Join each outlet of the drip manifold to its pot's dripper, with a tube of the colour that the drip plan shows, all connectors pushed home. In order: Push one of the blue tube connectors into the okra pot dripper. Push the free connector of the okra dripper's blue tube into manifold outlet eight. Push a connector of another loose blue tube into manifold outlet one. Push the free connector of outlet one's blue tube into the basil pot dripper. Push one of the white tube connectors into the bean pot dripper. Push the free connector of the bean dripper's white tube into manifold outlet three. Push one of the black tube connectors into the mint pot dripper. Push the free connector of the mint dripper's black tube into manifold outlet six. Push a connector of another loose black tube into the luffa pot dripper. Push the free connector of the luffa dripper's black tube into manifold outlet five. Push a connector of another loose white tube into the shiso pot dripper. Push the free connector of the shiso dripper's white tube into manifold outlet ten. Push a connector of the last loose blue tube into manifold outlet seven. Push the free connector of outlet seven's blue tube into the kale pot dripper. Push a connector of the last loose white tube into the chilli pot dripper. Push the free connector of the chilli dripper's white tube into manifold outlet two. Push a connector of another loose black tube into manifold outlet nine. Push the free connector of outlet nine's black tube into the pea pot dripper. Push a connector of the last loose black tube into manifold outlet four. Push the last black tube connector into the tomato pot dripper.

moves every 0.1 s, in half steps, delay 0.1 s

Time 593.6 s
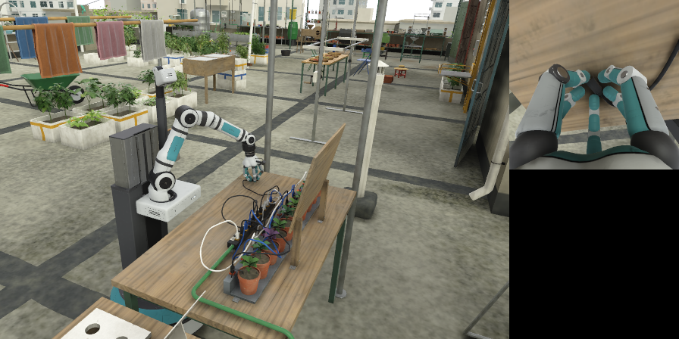C524 R505743762516599498402516510031t500476646i522493647m514519647r486519647l478493647e415636716

hold
hold
R498506500
Rt500501500i498501500m499499500r500499500l502500500
Rt500505500i495502500m497497500r502497500l505501500
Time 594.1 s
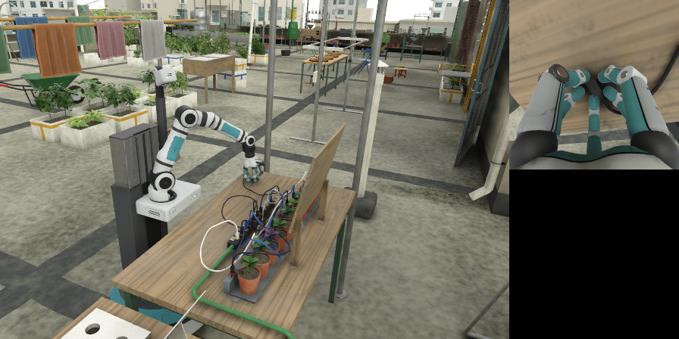C524 R505744762517599498402517510030t500476646i522493647m514518646r487518646l478493647e416637716

hold
Rt500499500i495501500m497497501r502497501l505502500
Ri495501500m501502501r499502501l505502500
Ri495501500m501502500l505502500
Ri495502500l505502500
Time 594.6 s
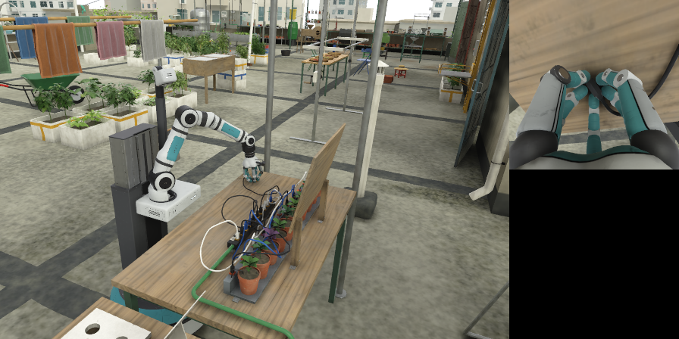C524 R505744762517599498402517510026t500476647i516495647m512515646r488516646l484495647e416637717

Ri495502500l506502500
Rt500502499i497501498m498499500r501499500l503501498
Rt500503499i496501497m497498499r501497499l504501497
R498504498500500498500
R497500497499500487500m498498499
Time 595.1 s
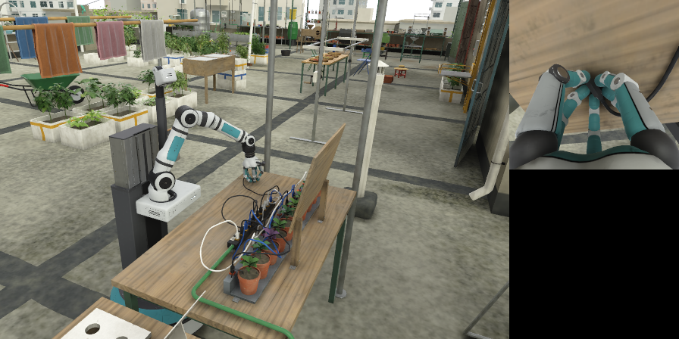C524 R505744762517599498402517510025t500477646i514496647m512515646r488516646l486496647e416637716

R495496497497500477500
R492494498496500472500r502499500
R494496499497500475500
R496496501500500484500
R496498499
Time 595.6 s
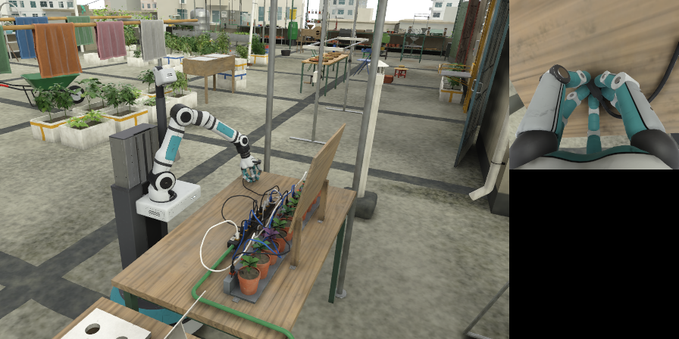C524 R504744762535593496407535509025t500478646i514496647m512515646r488515646l486496647e409634715

hold
hold
Rt500505498i491502495m495495497r505494496l509502495
Rt500517490i475507482m485481485r515481484l525508482
Rt500529479i461512463m476469467r524468466l540512462
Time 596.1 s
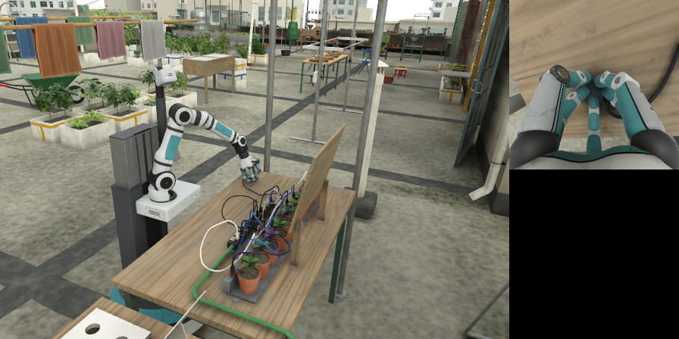C524 R504744762537593496407537510023t500479646i513496646m511514645r489515645l486496646e408633714

Rt500535472i455513449m473465455r527464455l546513449
Rm474467457l545511450
R498496500t500529477i456512451m474468459r525467458
R498484500t500525480
R498468500
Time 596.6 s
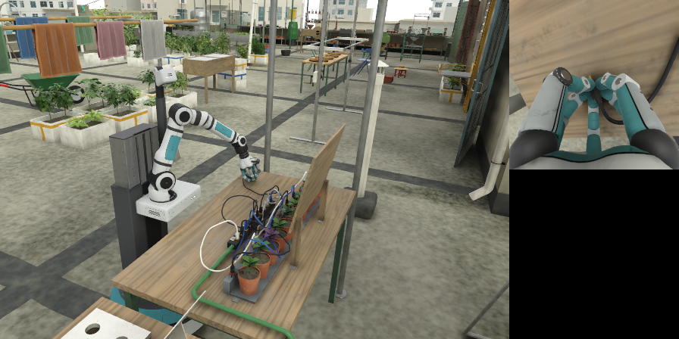C524 R504743762536593496407537509010t500488640i512499645m510509642r491510643l489498644e408633714

R498448498
R498440498
R500458500
hold
R500498500
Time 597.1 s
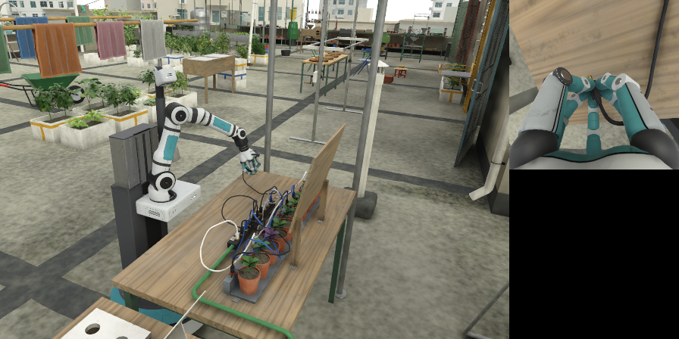C524 R504732762537593496407537510010t500488640i512499645m510509642r491510643l489498644e404632712

R498498498
R498492498
R501468494503502495500
R507436489507502489500
R508408483512506484500
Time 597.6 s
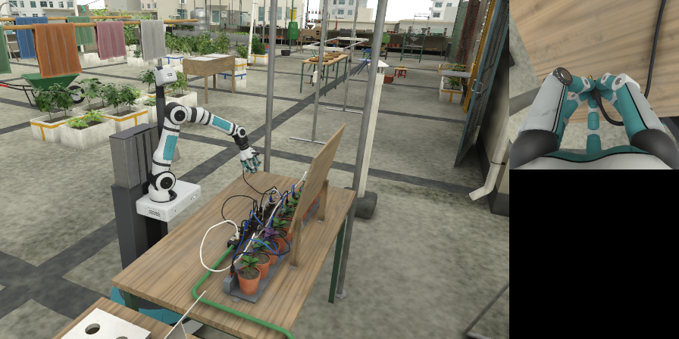C524 R505726761540592498409540511010t500488640i512499645m510509642r491510643l489498644e401631709

R511392480517514479500
R510400482523530480500
R510418484530546484500
R511430486534554487500
R510434484536554487500
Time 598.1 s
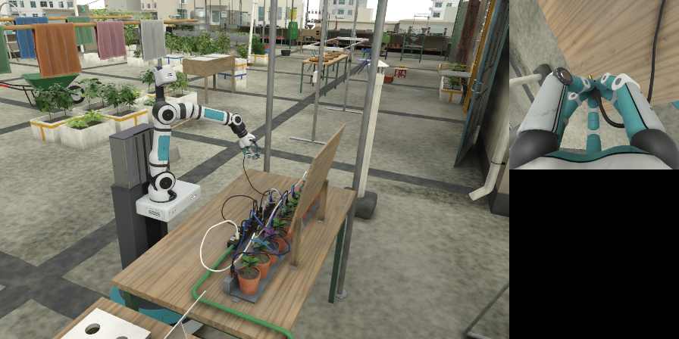C524 R509701757555584503426547548010t500488640i512499645m510509642r491510643l489498644e390628701

R508434481538554488500
R511432480538554486500
R511434480540552486500
R513436478541552489500
R513438476541552489500
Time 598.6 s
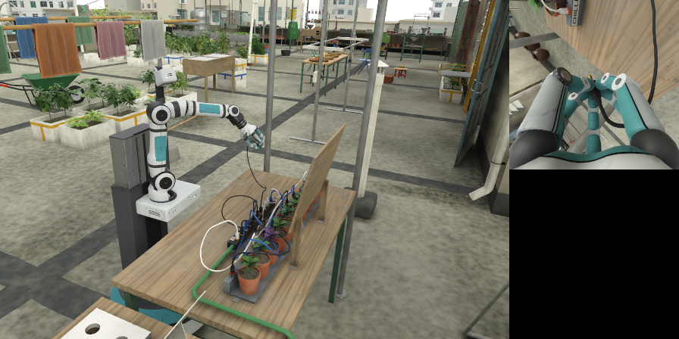C524 R512684752565576503466526590010t500488640i512499645m510509642r491510643l489498644e384628698

R514438474542550487500
R514440472542550487500
R517442469544550487500
R522446466544548487500
R523450462544548487500
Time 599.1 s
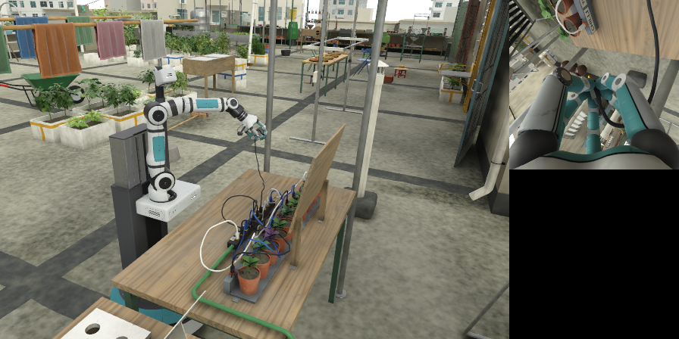C524 R517669745573568499508492599010t500488640i512499645m510509642r491510643l489498644e382628696

R528458457543550489500
R531470454543550489500
R536488449541552491500
R538504447541552493500
R540522449542552495500
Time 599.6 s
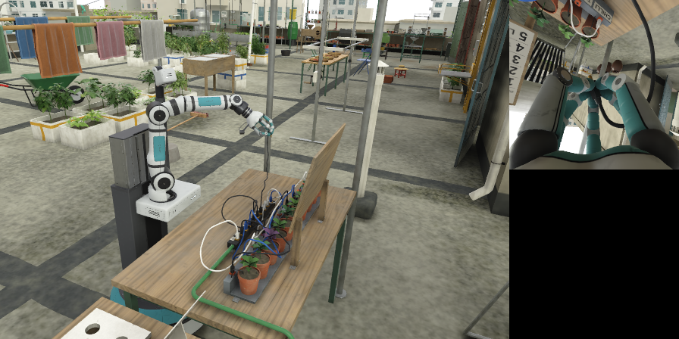C524 R526662733577563490548454574010t500488640i512499645m510509642r491510643l489498644e384628698

R539534455542554495500
R538546459540554495500
R535554463538554494500
R532558468541554493500
R531562472541554491500
